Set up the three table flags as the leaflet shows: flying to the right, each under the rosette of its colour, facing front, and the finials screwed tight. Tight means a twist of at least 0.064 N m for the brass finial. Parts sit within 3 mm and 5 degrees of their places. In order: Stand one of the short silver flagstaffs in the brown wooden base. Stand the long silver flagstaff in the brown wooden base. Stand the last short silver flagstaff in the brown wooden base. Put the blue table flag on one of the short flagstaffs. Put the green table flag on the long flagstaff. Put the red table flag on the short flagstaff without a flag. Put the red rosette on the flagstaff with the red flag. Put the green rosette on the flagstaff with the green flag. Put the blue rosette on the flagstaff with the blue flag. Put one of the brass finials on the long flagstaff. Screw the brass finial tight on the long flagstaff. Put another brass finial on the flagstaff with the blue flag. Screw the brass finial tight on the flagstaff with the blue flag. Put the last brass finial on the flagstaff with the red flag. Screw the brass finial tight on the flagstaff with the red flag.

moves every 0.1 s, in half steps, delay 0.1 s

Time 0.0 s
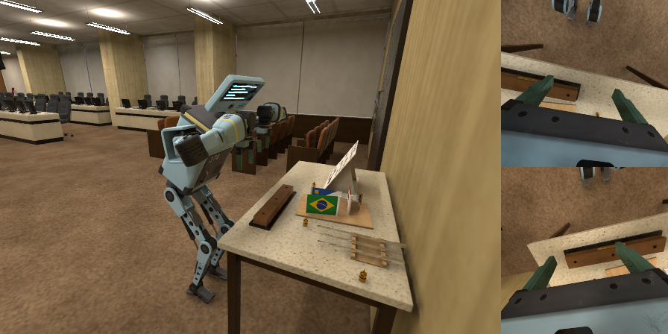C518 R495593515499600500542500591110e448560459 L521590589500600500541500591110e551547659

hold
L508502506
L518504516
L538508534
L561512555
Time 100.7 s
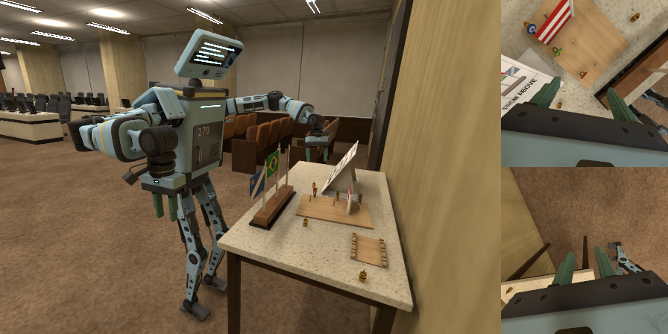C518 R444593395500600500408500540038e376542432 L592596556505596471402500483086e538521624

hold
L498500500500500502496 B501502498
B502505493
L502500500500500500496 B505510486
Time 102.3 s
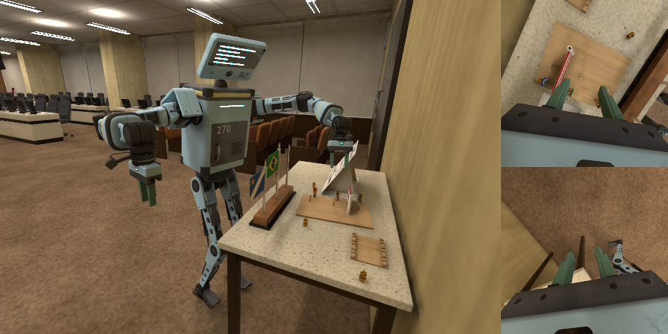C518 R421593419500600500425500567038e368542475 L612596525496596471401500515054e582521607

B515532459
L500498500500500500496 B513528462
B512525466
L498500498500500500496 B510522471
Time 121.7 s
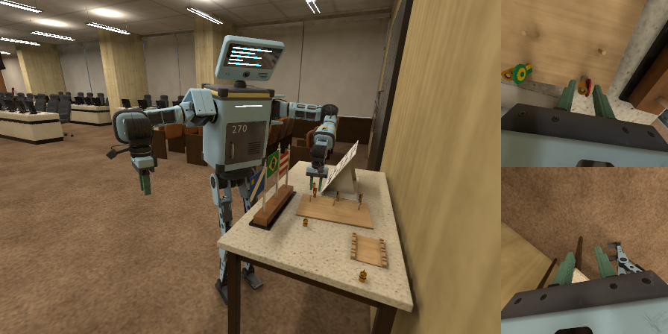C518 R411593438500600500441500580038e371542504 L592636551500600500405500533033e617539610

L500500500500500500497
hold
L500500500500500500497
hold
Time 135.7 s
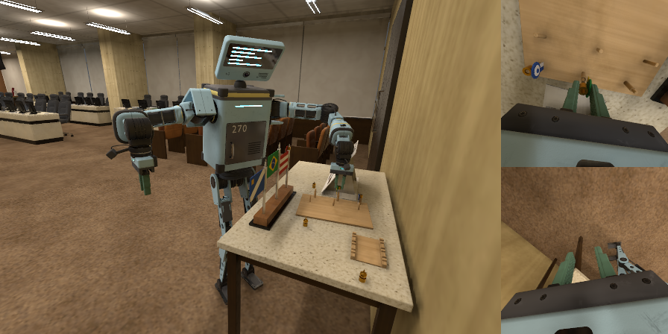C518 R411593438500600500441500580038e371542504 L621628541500600500406500533021e617537608

hold
hold
L492484498
L482464496
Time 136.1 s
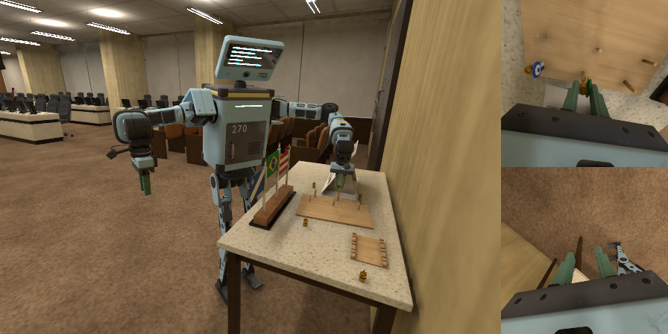C518 R411593438500600500441500580038e371542504 L620627541500600500406500533021e617536609

L468434494
L454412493500502500500
L446396491500504500500e498442506
L444392491
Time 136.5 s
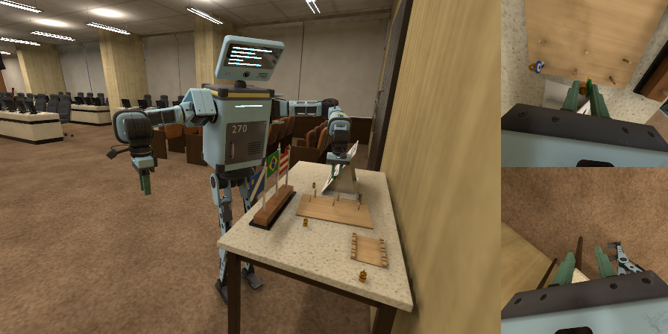C518 R411593438500600500441500580038e371542504 L612612540500600500406500534021e617530611

L442390489502502500500
L440390489502504500500
L442392489
L444392491500502500500e484446490
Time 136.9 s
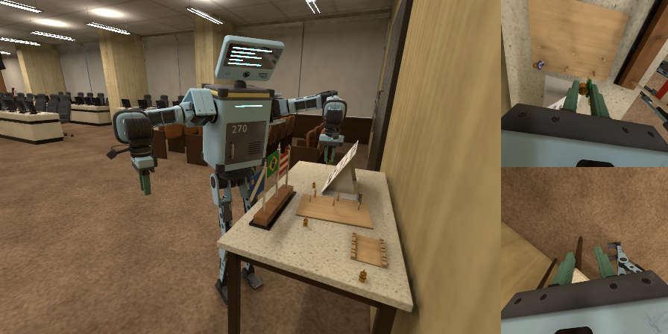C518 R411593438500600500441500580038e371542504 L600588537500600500407500536021e616518611

L442390491500504500500e480442488
L440390489e476444484
L440394489502502502500e472448480
L438400487502502502500e470448478
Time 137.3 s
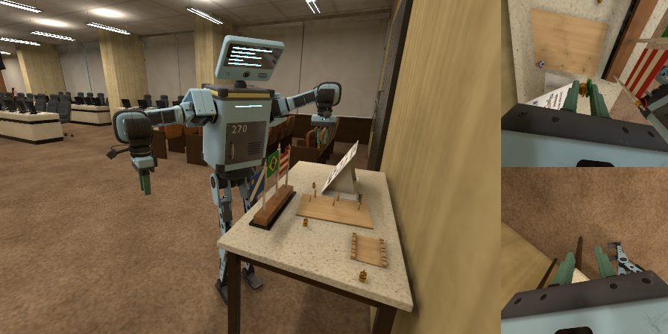C518 R411593438500600500441500580038e371542504 L586561534500600500408500538021e610504607

L428418487500504500500
L416440485
L402458483500502500500
L390480481502502500500
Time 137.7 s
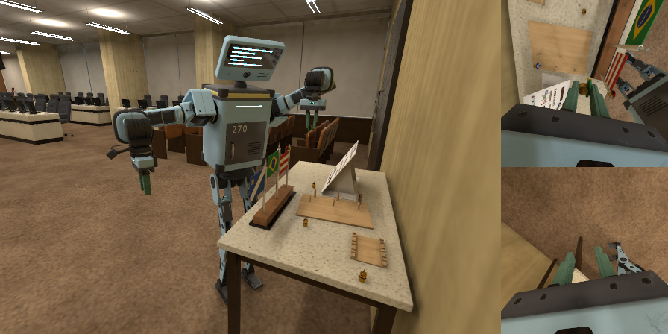C518 R411593438500600500441500580038e371542504 L568547531500600500408500540021e602495599

L380494479500504500500e445474439
L380500479500504502500e441476441
L390504481
L408514483
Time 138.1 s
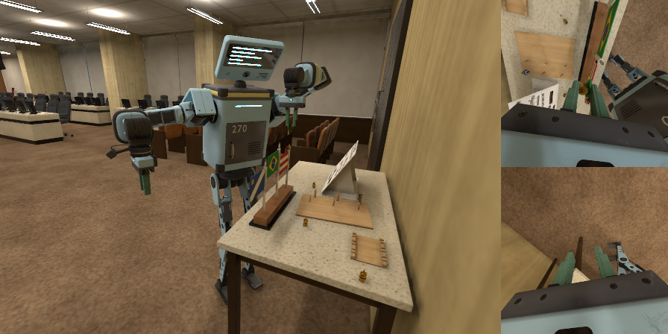C518 R411593438500600500441500580038e371542504 L543546526500600500409500542021e590490586

L444522489
L478530496
L498522500500502500500
L502508500
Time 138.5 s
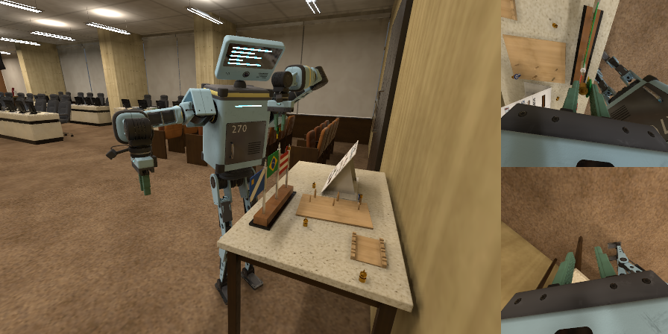C518 R411593438500600500441500580038e371542504 L535551524500600501409500543021e586491581

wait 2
L500500500
hold
L500502500
L500514498498496502500
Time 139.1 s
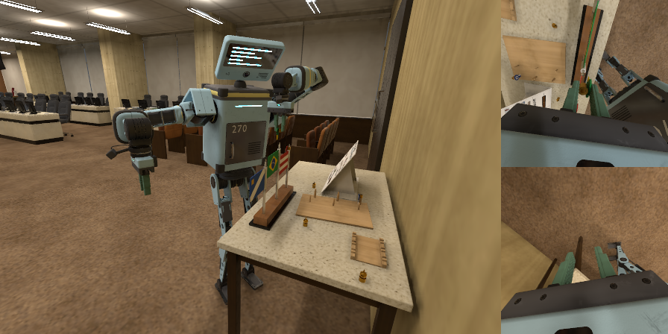C518 R411593438500600500441500580038e371542504 L535551524500600500410500543021e586491581

L500530496498494504500
L500540496
L500542498
L500536500
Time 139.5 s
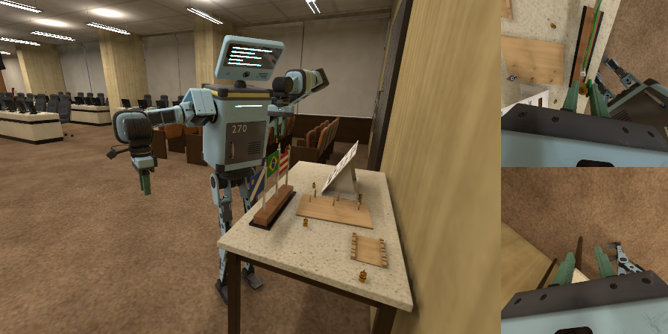C518 R411593438500600500441500580038e371542504 L535557523498600500409499540021e588494580

L500528500
L500520502
L500512500
L500510498
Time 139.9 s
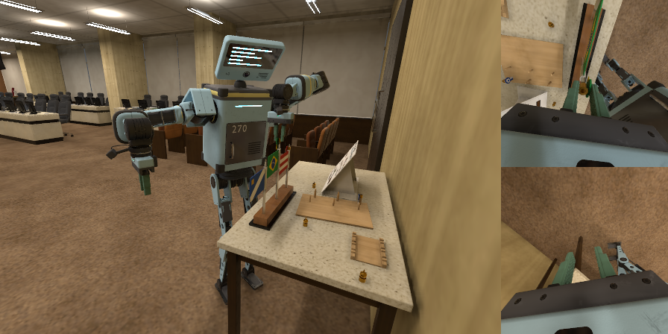C518 R411593438500600500441500580038e371542504 L535563524499600500409499541021e588496578

L500510500
L500510500
L500510500e498498498
L500510500
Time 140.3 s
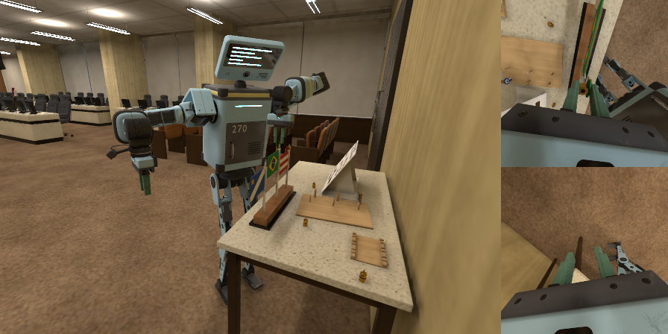C518 R411593438500600500441500580038e371542504 L535566523499600499409499540021e588497578

L500510500
hold
hold
hold
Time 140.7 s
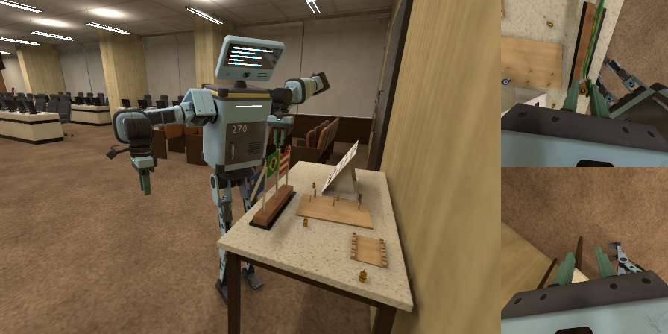C518 R411593438500600500441500580038e371542504 L535567523499600499409499540021e588497578

L500508500
L500518500
L500522500
L500520500
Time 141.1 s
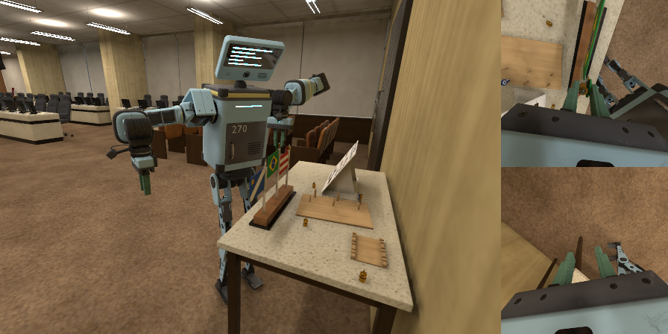C518 R411593438500600500441500580038e371542504 L535570523499600500409499540021e588498577

L500512500
hold
hold
L500504500502500500517
hold
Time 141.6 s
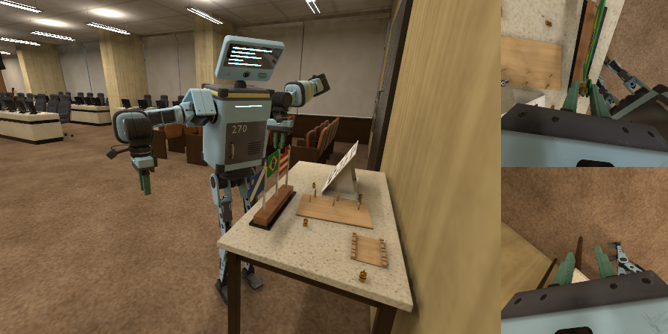C518 R411593438500600500441500580038e371542504 L535572523499600500409499541021e588499576

L500502500500500500500
hold
hold
hold
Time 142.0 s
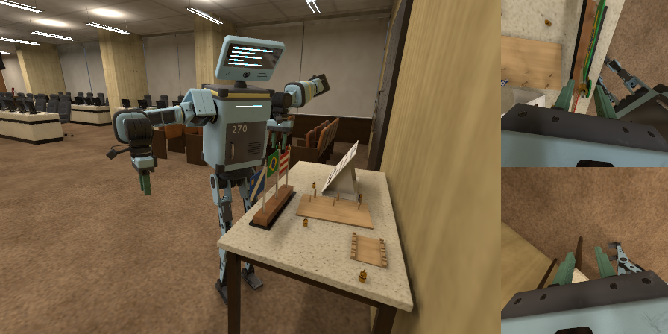C518 R411593438500600500441500580038e371542504 L535572523499600500409499541038e589500576

L500488500
L500472500
L500448500
L500428500500500500508
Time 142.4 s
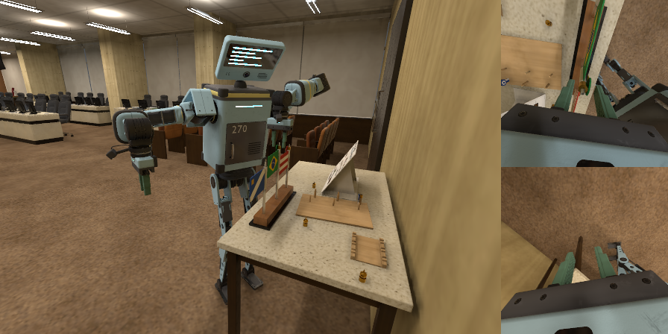C518 R411593438500600500441500580038e371542504 L535568523499600500409499540038e588497578

L500410500
L500402500e486458522
L500418500
L500444500
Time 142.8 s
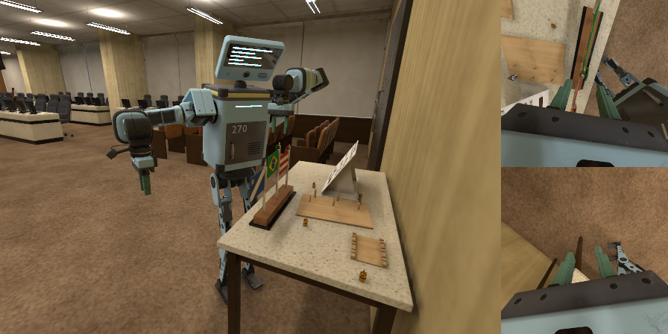C518 R411593438500600500441500580038e371542504 L535551523498600500409499540046e587491581

L500476500
hold
hold
L500500500
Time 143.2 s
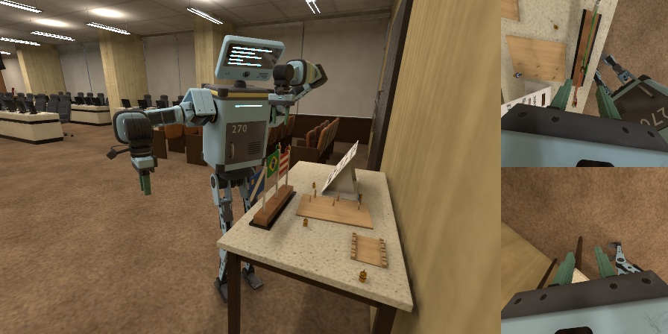C518 R411593438500600500441500580038e371542504 L535543524498600500409499541046e585488582

B500499499
B502496493
B504489482
B506480469
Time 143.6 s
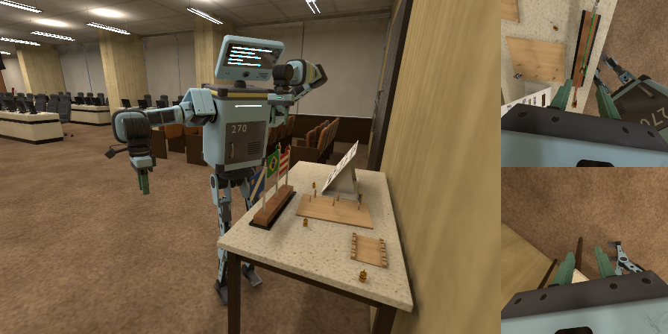C518 R408593439500600500442500581038e370542504 L534543522498600500409499542046e585488581

B508474459
B510470452
B510468450
B509470453
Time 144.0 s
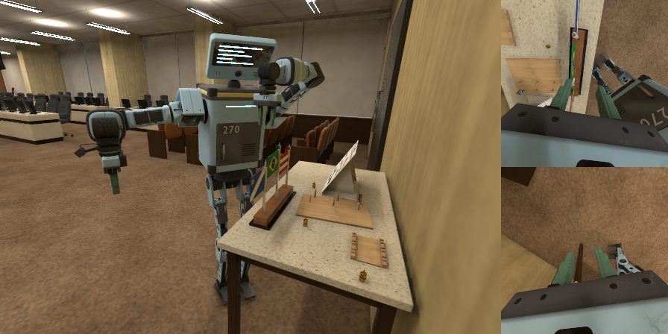C518 R380593440500600500453500588038e353542510 L516543506498600500415499553046e576488561

B508474458
B507480467
B505487479
hold
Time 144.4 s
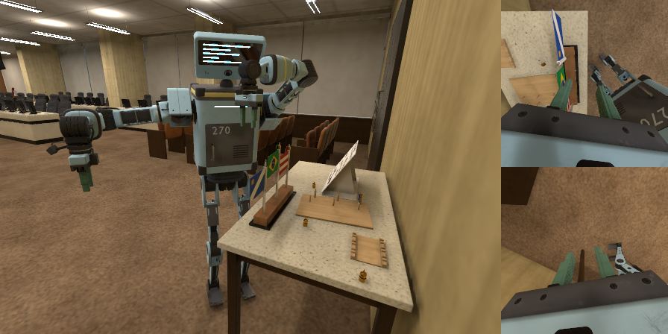C518 R354593444500600500464500593038e334542519 L497543494499600500422499563046e561488538

hold
hold
hold
hold
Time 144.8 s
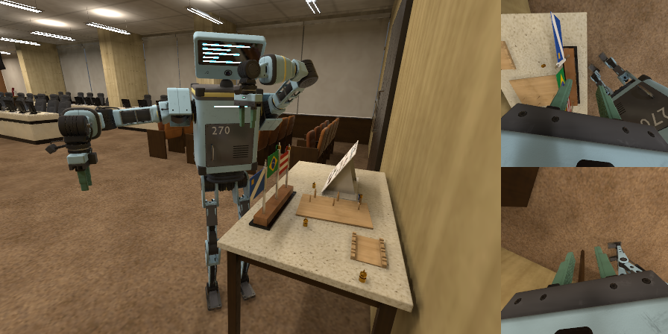C518 R356593445500600500464500593038e334542519 L498543495498600500422499563046e561488538

hold
hold
hold
L514502506
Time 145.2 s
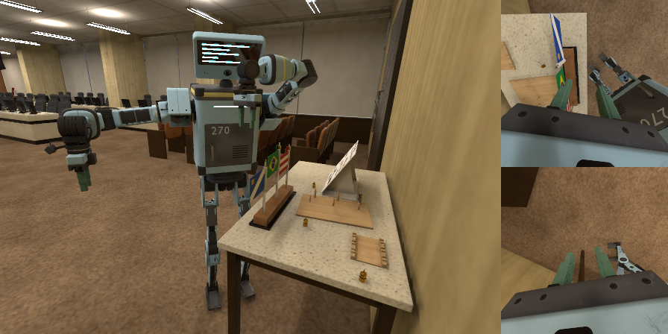C518 R355593445500600500464500593038e334542519 L498543495498600500422499563046e561488538

L530512508500498498500
L558530513504496496500
L584544519506494494500
L598550523506494494500
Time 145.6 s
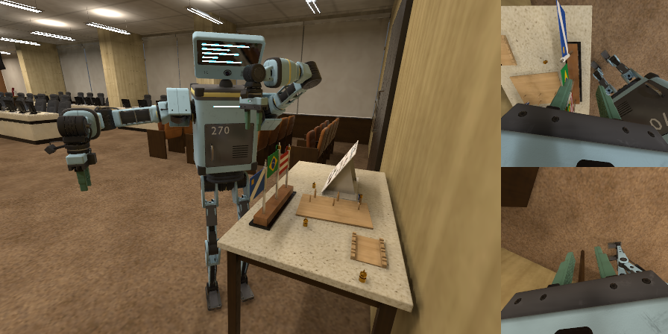C518 R355593445500600500464500593038e334542519 L509549498501600503421499561046e570491542

L604554523506494494500e570526539
L604554523508494494500e566528541
L602554523508494494500e561532543
L602554523506494494500e559534545
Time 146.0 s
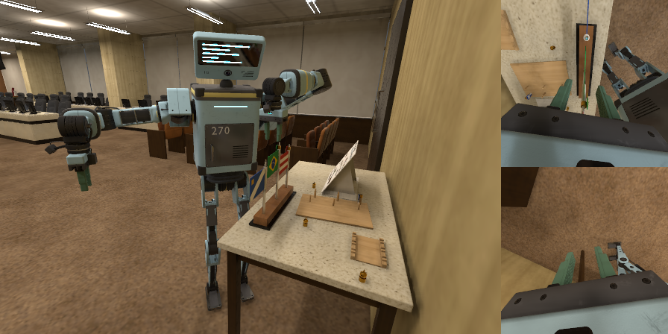C518 R355593445500600500464500593038e334542519 L531561503504600508418499557046e585498551

L604554523506494494500e555536547
L604558525508492494500e549538545
L604552523508494494500
L602556523508494494500
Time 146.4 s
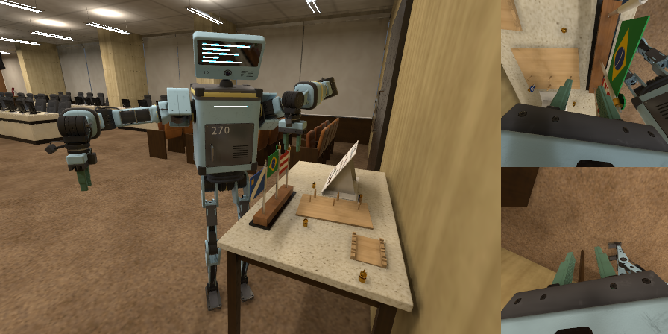C518 R355593445500600500464500593038e334542519 L551572508507599513415499553046e593504559

L602556523508494494500
L604554523508494494500
L604554523506494494500e528532542
L604556523506492494500e522526538
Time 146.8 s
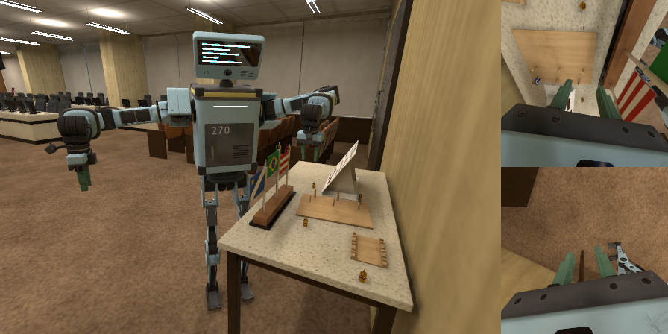C518 R355593445500600500464500593038e334542519 L573584514510598519413499549046e601513568

L602554523508492494500
L602554523508494494500e518542530
L604556523508494496500e518546528
L604556523506494496500
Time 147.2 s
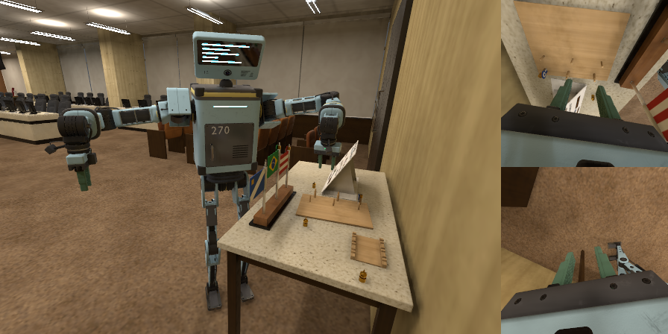C518 R355593445500600500464500593038e334542519 L598597520512596526410499544046e607522577

L602556523508494494500
L600552521506494494500
L600554523506494494500e504538502
L602556525508494496500e500538494
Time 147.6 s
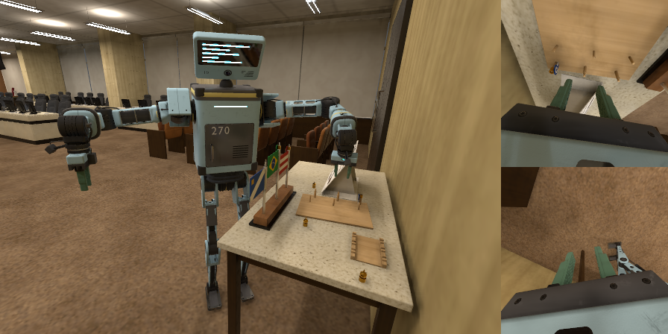C518 R355593445500600500464500593038e334542519 L620609526514594533408500540046e608529579

L602556523508494496500e496532480
L596552519506494496500
L586550519506494496500
L566536513504496496500
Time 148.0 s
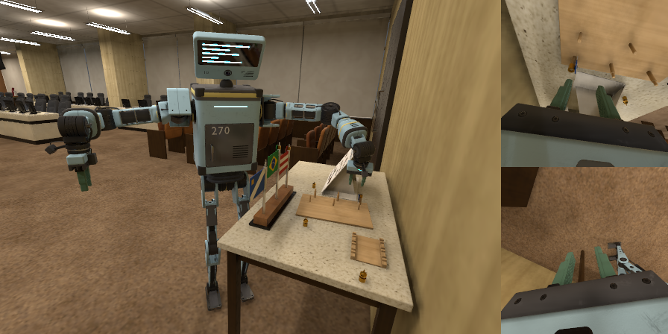C518 R355593445500600500464500593038e334542519 L641621532514591539406499535046e607537574

L542522506
L518510500500500498500
hold
hold
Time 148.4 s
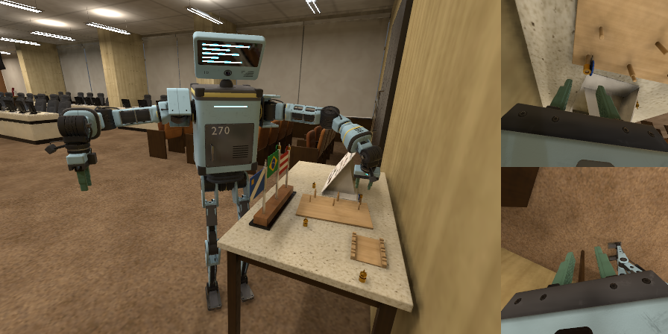C518 R355593445500600500464500593038e334542519 L647624533515590540406500534046e605540571

hold
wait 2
L500502500
L498504502
L498504502
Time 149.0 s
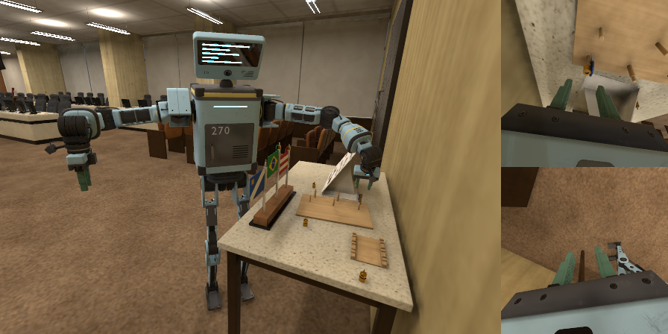C518 R355593445500600500464500593038e334542519 L647624533515590540406501534046e605540571

L500502500
hold
hold
L498520500500498500500
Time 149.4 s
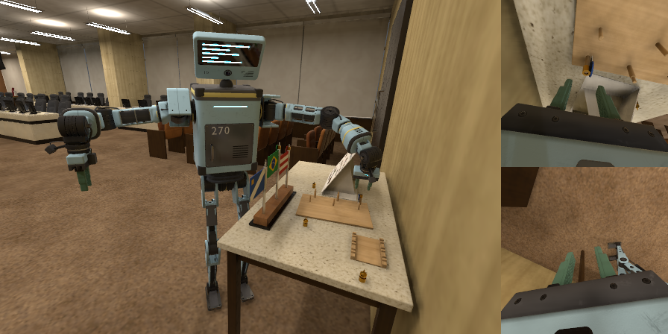C518 R355593445500600500464500593038e334542519 L647624533515590540406500534046e605540571

L498538500500498500497
L498546500502498500500
L500540498500498500497
L500532498
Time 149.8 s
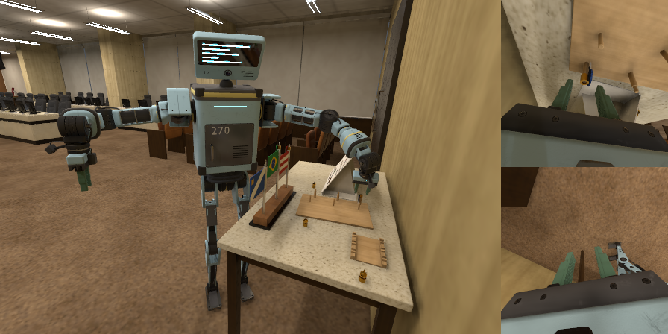C518 R355593445500600500464500593038e334542519 L647632533514590541406500533039e604544568

L500520500500500500496
hold
L500502500
hold
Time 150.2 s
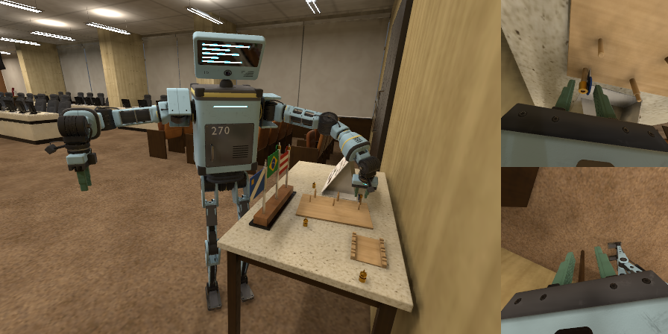C518 R355593445500600500464500593038e334542519 L647635533514590541406500533036e603547566

hold
L500500500500500500497
hold
L500500500500500500497
hold
